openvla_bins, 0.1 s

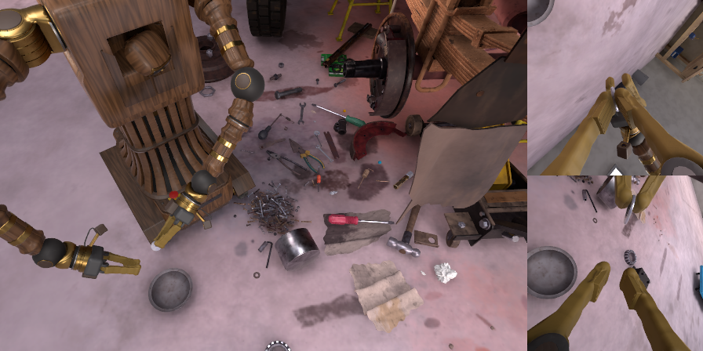R -361 255 923, 84 29 46, 40 24 -88, 15. L -294 188 938, -59 81 -4, 41 26 -88, 2. Camera 1190, -1 -61 -80

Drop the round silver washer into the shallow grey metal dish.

128 128 128 128 128 128 38 125 130 127 128 128 128 0
